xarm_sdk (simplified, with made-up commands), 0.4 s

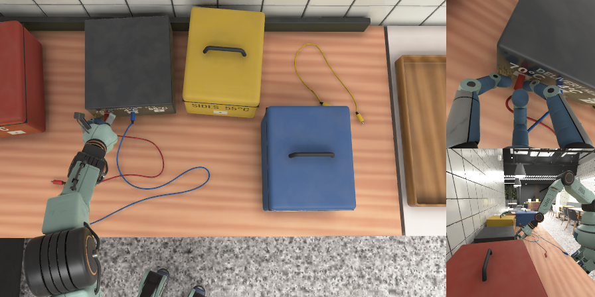R 548 397 47, 62 31 -71, 39 -92 -6, 21, tips 0 -25 139, 4 9 146, 18 -11 96. Base. Camera 414 -34 1192, 17 6 -98, 41 -91 2
arm.set_servo_cartesian([547.7, 397.2, 47.5, -175.2, -44.2, 19.8])
arm.set_gripper_position(128)
arm.move_thumb(0.0, -25.3, 138.7)
arm.move_index(4.4, 9.2, 145.9)
arm.move_middle(17.6, -10.6, 95.5)
base.move(0.0, 0.0, 0.0)

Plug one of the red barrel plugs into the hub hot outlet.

arm.set_servo_cartesian([539.6, 396.6, 51.7, -176.3, -43.2, 22.4])
arm.set_gripper_position(136)
arm.move_thumb(0.0, -25.8, 138.7)
arm.move_index(12.8, 5.0, 145.6)
arm.move_middle(17.7, -10.7, 95.5)
base.move(0.1, 0.1, 0.0)
